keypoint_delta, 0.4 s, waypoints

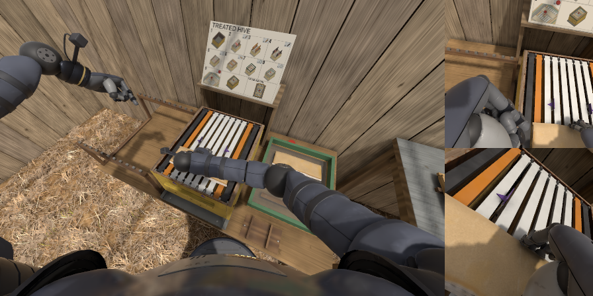R -107 657 384, -4 100 3, 41 -1 91, 90, tips 15 -4 125, 21 101 126, 4 101 126, -13 101 122, -28 98 105. L -310 362 456, 59 76 -27, -4 -30 -95, 0, tips 21 -44 80, 18 -48 125, 6 -43 75, -10 -40 66, -22 -39 60. Base. Head 0 54. Camera 922, 0 81 58, 100 0 0

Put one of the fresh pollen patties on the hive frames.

R499500501500500492503502501t500497500i500503499m500503500r500503500l500503499 L501500500498500499499500499t500500500i500500500m500500500r500500500l501500501 B500500500
